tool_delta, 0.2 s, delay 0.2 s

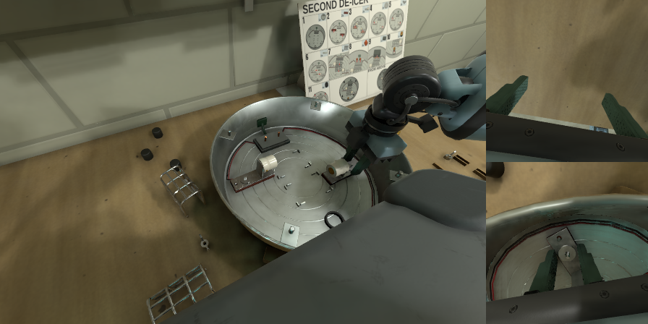R 266 384 298, 0 100 0, 18 0 -98, 31. L -465 263 -58, 1 100 0, 90 -1 43, 110. Base. Head -26 52. Camera 412, 0 78 62, 100 0 0

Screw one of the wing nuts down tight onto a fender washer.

R503500490500500500503 B500500500 E500500
